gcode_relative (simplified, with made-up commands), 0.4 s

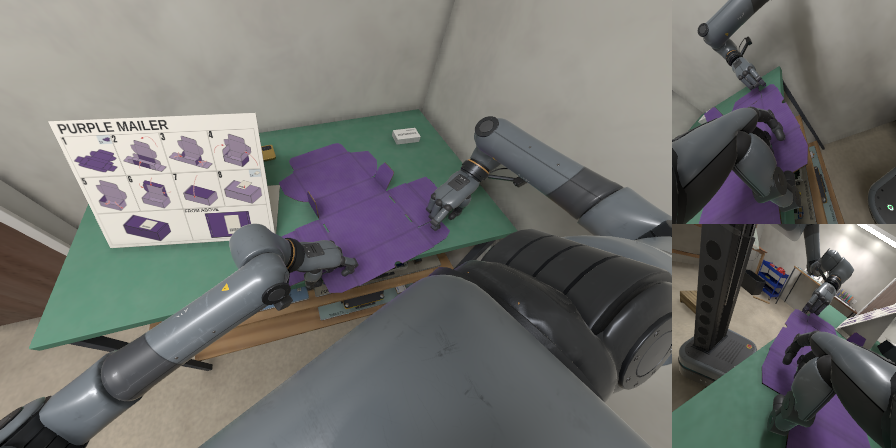R 260 -495 16, -11 12 -99, 11 99 11, 29, tips 17 15 108, 27 77 109, 6 44 75, -13 40 67. L 301 -163 15, -11 -8 -99, 11 99 -10, 29, tips 17 -15 108, 27 -77 109, 6 -44 75, -13 -40 67. Base. Head -35 55. Camera 109 -41 558, 47 -33 -82, -57 -82 0

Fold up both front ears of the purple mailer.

T1 G91 G1 X0.7 Y2.0 Z-0.8 A0.0 B0.0 C0.0 S29.6
T2 G91 G1 X0.5 Y1.1 Z-1.7 A0.0 B0.0 C0.0 S28.7
